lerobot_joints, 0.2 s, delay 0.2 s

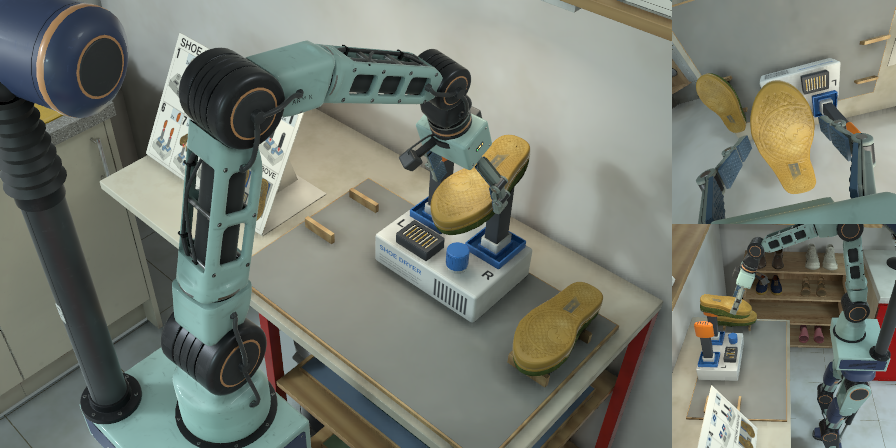R joints -3 8 -8 107 5 44 -9, 546 -29 303, 37 1 -93, -3 100 0, 113. Torso joints 452. Base. Camera -342 -641 1187, 51 54 -67, 71 -71 -3
{"j1.pos": -3.1, "j2.pos": 7.7, "j3.pos": -8.1, "j4.pos": 107.1, "j5.pos": 4.9, "j6.pos": 43.9, "j7.pos": -9.2, "grip.pos": 82, "t1.pos": 452.1, "forward.pos": 0.0, "left.pos": 0.0, "turn_left.pos": 0.0}

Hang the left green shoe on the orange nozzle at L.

{"j1.pos": 0.8, "j2.pos": 7.8, "j3.pos": -10.0, "j4.pos": 99.7, "j5.pos": 6.6, "j6.pos": 53.0, "j7.pos": -14.8, "grip.pos": 82, "t1.pos": 452.1, "forward.pos": 0.0, "left.pos": 0.0, "turn_left.pos": 0.0}
